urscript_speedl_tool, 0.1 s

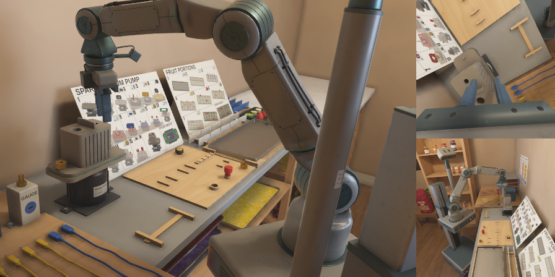R -236 304 915, 5 99 10, 54 6 -84, 33. Base. Camera 563, 3 35 93, 100 -9 0

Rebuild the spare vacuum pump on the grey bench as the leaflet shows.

speedl(in_tool([0.217, 0.016, 0.089, 0.05, -0.03, -0.43]), a=5)
rq_move(177)
set_base([0.000, 0.000, 0.00])
